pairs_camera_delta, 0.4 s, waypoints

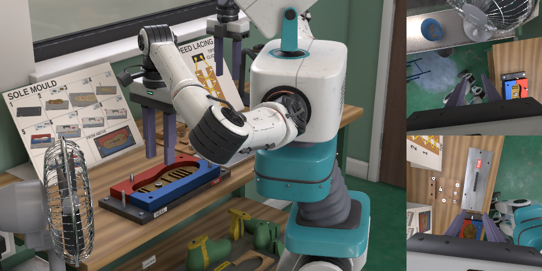R 74 -189 2052, 1 93 38, 77 23 -59, 51. L -94 44 1479, 1 92 38, -76 -24 60, 45. Base. Camera 887, -1 -93 -38

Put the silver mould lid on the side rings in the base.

R: position x=+13 y=+34 z=+33 rotation rx=+2.9 ry=+1.0 rz=-2.4 grip=-8 | L: position x=+0 y=+0 z=+0 rotation rx=-0.3 ry=+0.0 rz=-0.1 | base forward=+0 left=+0 turn_left=+0.0
